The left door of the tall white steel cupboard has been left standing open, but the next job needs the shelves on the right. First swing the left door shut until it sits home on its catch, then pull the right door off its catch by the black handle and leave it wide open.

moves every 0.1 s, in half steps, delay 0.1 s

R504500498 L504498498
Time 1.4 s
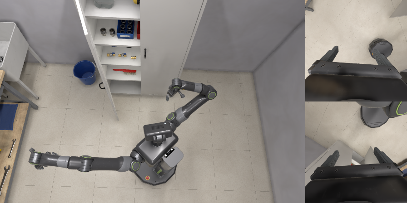C569 R563896416500600500428500431110e631868411 L343895285500600500573500569110e414858278

R504496498e500494500 L504496498
R503488500e500486500 L503486500e497490503
R503476500e500474500 L503474500e497480503
R504466498e500464500 L504464498e497468503
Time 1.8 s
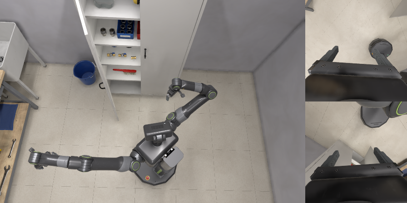C569 R563894416500600500428500431110e631866411 L343893285500600500573500569110e414856278

R503456497e501448487 L504456498e496466504
R503448497e501430472 L503446497e494468510
R504448498e500436479 L503448497e495466509
R503456500e500452494 L504456498e498462506
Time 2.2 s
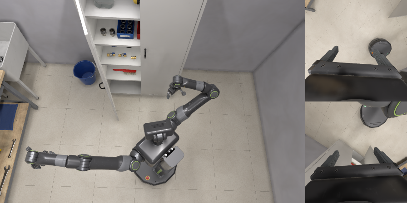C569 R563884415500600500428500431110e632855407 L343882285500600500573500569110e413849279

R503460500e499458499 L503458500e497462503
R503460500e500458500 L503458500e497462503
R503458500e500458500 L503458500e499460501
R504458498e499458501 L504458498e499458501
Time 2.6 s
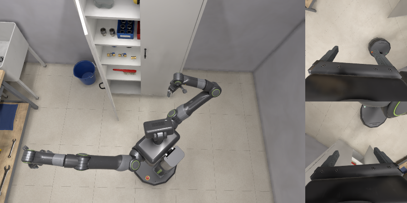C569 R563874416500600500428500431110e632845407 L343873285500600500573500569110e413840279

R504460498e499458501 L504458498e499460501
R504460498e499458501 L504458498e499462501
R503458500e500456497 L504456498e497462503
R503458500e500454497 L504456498e497462503
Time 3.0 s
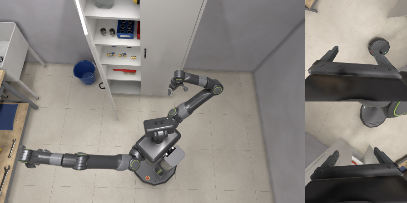C569 R563865416500600500428500431110e632836407 L343864285500600500573500569110e413830279

R504460498e499458501 L503460500e499460501
R504460498e499460501 L503460500e499460501
R504462498e500460503 L504460498e499460501
R504468498e498472514 L504464498e501458499
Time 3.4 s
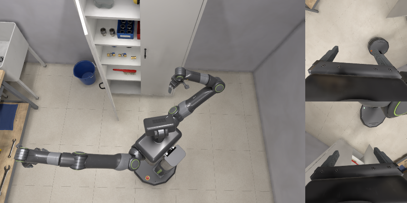C569 R563856416500600500428500431110e632827407 L343855285500600500573500569110e413821279

R504478498e497488527 L504476498e503462497
R503490500e497496516 Le501482499
hold
hold
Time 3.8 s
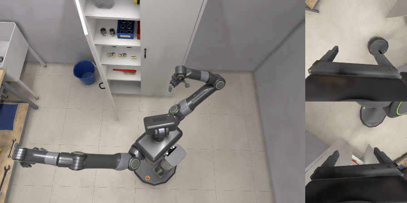C569 R563852416500600500428500431110e631824411 L343851285500600500573500569110e414813278

hold
L504496498
R504500498500500500460 L504496498501500501460
R487504502492504509460 L511500494511502502460
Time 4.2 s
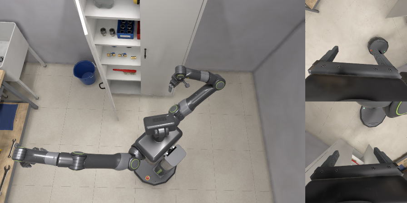C569 R563852416500600500428500431110e631823411 L343851285500600500573500569110e414814278

R465510504484508518460 L521506489527506503460
R452512509479510524500 L530508497536510505500
R448510510477512525460e476562569 L533508508537512506500
R444510518476514527460e483540544 L535506523534514506460
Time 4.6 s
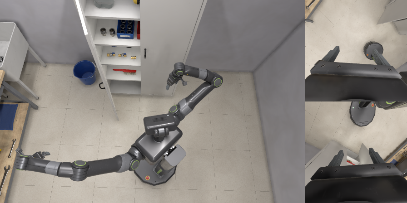C569 R554854417486598488425481437073e629828417 L347853284497598520576489563096e419809265

R442510523475514526460e495510512 L536504535533514508460
R445510523475514526460e495508509 L539500543533516508460
R446508522477514525460e490532526 L541500547535516509460
R446506525477514525460e479570548 L543500554533516508460
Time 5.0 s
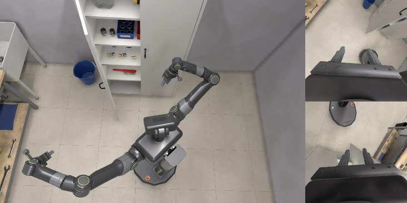C569 R541856422466590472425456451033e627834424 L354854293495589545584479550062e425812245

R446504527475514526500e471580554 L543498563533518508460
R448506531475514526500e475570540 L542496570533520508460
R449504530476514524500e482560527 L540494575533520508500
R455502527476514524500e484550521 L541492574530520508500e467586489
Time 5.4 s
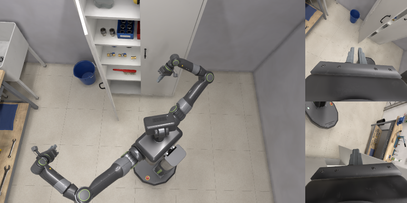C569 R529858428447575460431435469000e622849433 L363854308498575566591475532004e423828232

R458500527476514524500 L540490575530522508500
R462500525476516524500 L538488581530522508500
R465500525476516524500 L537486591530522508500
R469498526477516525500 L534484597529524507500
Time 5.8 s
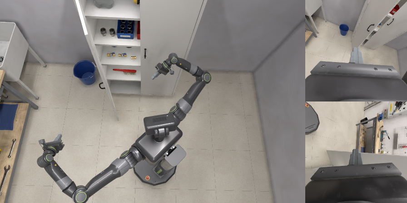C569 R519858434430556455442419490000e619859437 L370852326506559581596476511000e414849233

R472496526477516525500 L534482600527524505500
R474496523476518524500 L537480603527522505500
R479496521476518524500 L537478603526522504500
R484494518476518524500 L537478600523520504500
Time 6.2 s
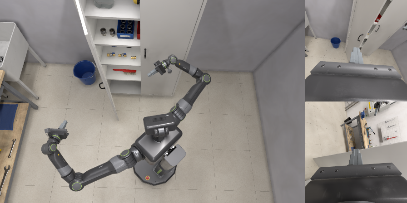C569 R512858440416533456458410513000e621863436 L377848349518542589597480489000e402869251

R487492518476518524500 L537478600521518503500
R488490516477518523500 L537476600520518502500
R488490513477520523500 L534476600517516502500
R488490513477520523500 L534476600516514500500
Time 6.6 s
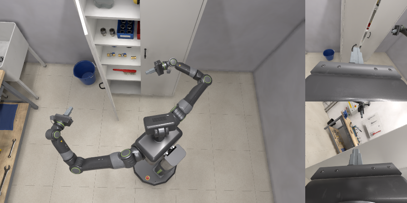C569 R508856445407510465477409534000e624866433 L385843372531528591595485472000e396880277

R491488513477520523500 L534476597513512501500
R491486513477522523500 L534476597513510501500
R491486510476522521500 L536476596511510499500
R489486509476520521500 L536476596510510501500
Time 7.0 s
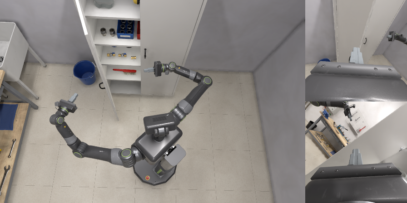C569 R504854449403489480499415552000e625869432 L392838395539520590592488462000e398883303

R488488511477522520500 L536476596508508499500
R488488511476522518500 L537478597508506499500
R489486509476522518500 L537478594508504499500
R491486510477524520500 L535478590506502500500
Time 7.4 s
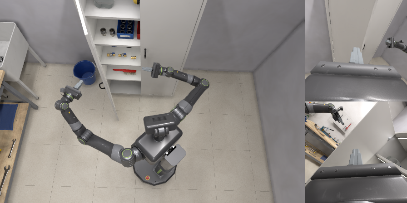C569 R501852452404473500520427566000e623882432 L400833417546514588589491455000e404879325

R492488509476524518500 L533480583506502500500
R496488507474522517500 L532482576506502500500
R498490509474520517500 L530482569
R498490509477518514500 L525484557503498500500
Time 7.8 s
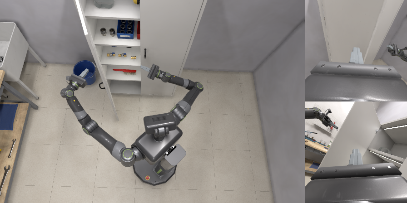C569 R498849455410462522541445573000e615898432 L408829436548511587588492453000e412872341

R496494507478516510500 L520488544
R497496503485510505500 L511494523
hold
L500498494501500499500
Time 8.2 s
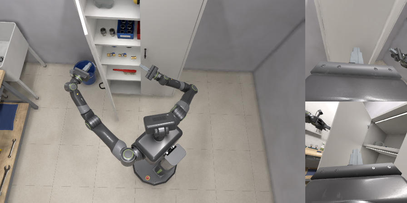C569 R497849457416460536552458575000e606908432 L411828445547510588588493454000e418867348

R502498494500500500500
hold
L501498496
hold
R504496496
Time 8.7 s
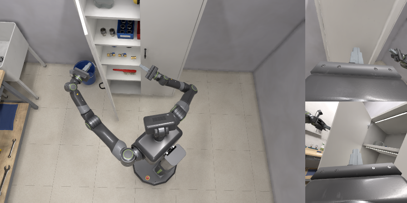C569 R497849457416460536552459575000e605909432 L411828445547509588588493453000e418867348

R505494494 L502496491
L501496490
hold
hold
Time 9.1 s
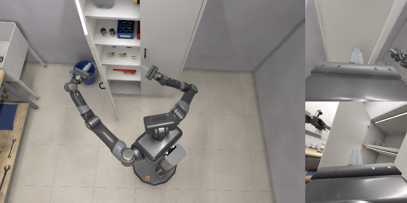C569 R497848457416460536552459575000e606908432 L411827445547509588588493453000e418867348

R503498497 L501498496
R503498497499500501500 L504498496
R496500499493500505500 L514496505
R489502501484498509500 L525494514501502501500
R478506504475498513500 L532494521500502503500
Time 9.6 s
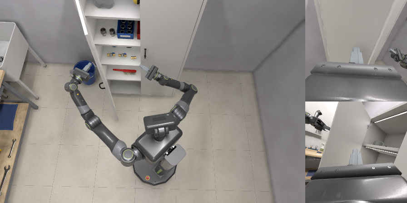C569 R496848457416460537552461576000e604910431 L413827445547509588588493453000e418867348

R465510504468498515500 L532498521500502503500
R453512496465500515500 L528500514502502504500
R446516489465500512500 L524498506500502506500
R442516484465500509500 L534498506500504506500
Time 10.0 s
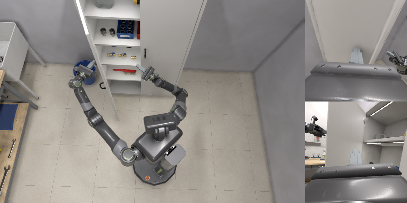C569 R489851458420460545554485583000e584924427 L419827451549510587587495452000e422866352

R445516481464502508500 L549498511500506506500
R447518475462504507500 L566498521500506506500
R453520472462506504500 L578496529502506507500
R459522471465508501500 L580496533502506507500
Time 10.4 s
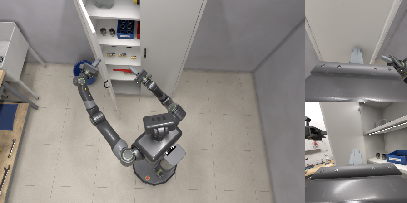C569 R476855455423470556556512582000e553936415 L429827454551512585586499449000e426866356

R463522475466512499500 L577498536502504507500
R466524484466516496500 L575500542502500507500
R467528498468520493500 L572500545502500507500
R468532527474526493500 L568500550502498504500
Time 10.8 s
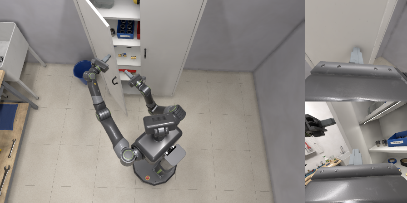C569 R468860450429487569563532571000e527936395 L446827464553514584584504446000e436864363

R465536557481532491500 L564498551502496504500
R474536584488534492500 L554498548503494505500
R486532600497536495500 L543500538503494505500
R497528606501538496500 L528500525503494505500
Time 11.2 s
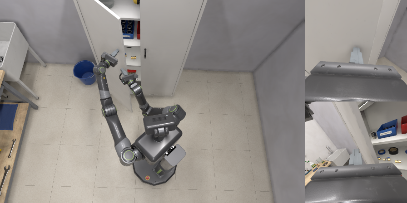C569 R460868461446503584578537550000e517931392 L459826475550514585585508448000e447858369

R502524603504538496500 L518498513503496505500
R510514573508534497500 L504500498504498504500
R518502537511528496500 L496504489
R526496528514524496500 L487508478504502501500
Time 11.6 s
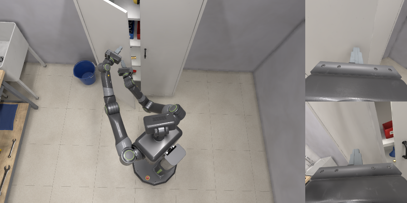C569 R460874483471502596590534527000e517927402 L463827481547514587586513451000e451856370

R533494538517522496500 L483508471503504503500
R543496557517520496500 L480514469503504503500
R548498572517518493500 L477516466504504501500
R546498581517516493500 L472518462504504501500
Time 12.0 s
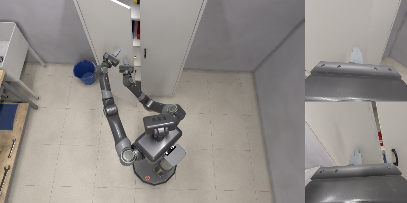C569 R467874492487492599595529515000e520926407 L459829476549513586585515450000e447862369

R542498582515514492500 L469516457501504501500
R536496580514510491500 L469516454501504501500
R532496576515508489500 L467516452504504501500
R524496569514504491500 L469518451504504501500
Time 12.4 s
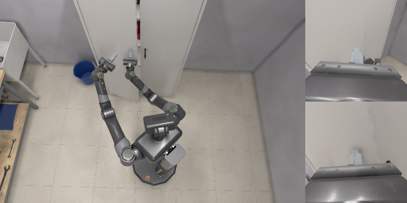C569 R476874511497480598597521507000e528922419 L453833468551512585584517448000e441872365

R517496563512502489500 L467518450503504500500
R513498554509502490500 L470516452503504500500
R510498546509502490500 L472516454
R505496537508500491500 L475514456501504501500
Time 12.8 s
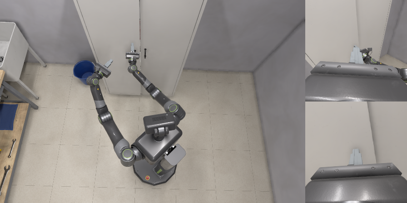C569 R480874526498471596599513506000e533916428 L445838458553510584582518446000e435881360

R505496528507498493500 L476514460
R503496518505498494500 L481510467
R502498510505500494500 L486508474503500500500
R501496501 L493504483
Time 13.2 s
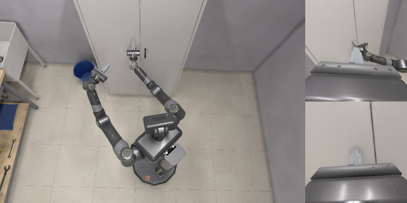C569 R481874534495466594600507507000e534912432 L440841450554510584581519445000e431886355

hold
hold
hold
hold
hold
